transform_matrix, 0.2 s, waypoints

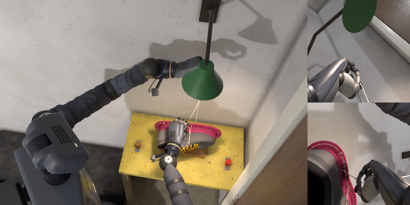R 603 78 252, 86 19 -47, 12 82 55, 0, tips 18 39 106, 19 51 108, 7 45 63, -10 43 56, -22 41 51. L 634 16 621, 67 -55 -50, -38 32 -87, 0, tips 17 -42 107, 19 -51 108, 7 -45 63, -10 -43 56, -22 -42 51. Base. Camera 119 -448 1487, 28 47 -83, 87 -50 1
right matrix: -0.491 0.122 0.862 0.603 0.535 0.824 0.188 0.078 -0.688 0.554 -0.470 0.252; gripper: 0.000; thumb: 0.018 0.039 0.106; index: 0.019 0.051 0.108; middle: 0.007 0.045 0.063; ring: -0.010 0.043 0.056; little: -0.022 0.041 0.051
left matrix: -0.641 -0.381 0.666 0.634 -0.767 0.323 -0.554 0.016 -0.004 -0.866 -0.500 0.621; gripper: 0.000; thumb: 0.017 -0.042 0.107; index: 0.019 -0.051 0.108; middle: 0.007 -0.045 0.063; ring: -0.010 -0.043 0.056; little: -0.022 -0.042 0.051
base: 0.000 0.000 0.000

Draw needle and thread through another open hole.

right matrix: -0.491 0.122 0.862 0.601 0.535 0.824 0.188 0.074 -0.688 0.554 -0.470 0.256; thumb: 0.019 0.051 0.099; index: 0.021 0.041 0.102; little: -0.021 0.041 0.052
left matrix: -0.641 -0.382 0.666 0.634 -0.767 0.323 -0.554 0.016 -0.004 -0.866 -0.500 0.621; thumb: 0.019 -0.055 0.099; index: 0.022 -0.038 0.099; ring: -0.010 -0.044 0.055
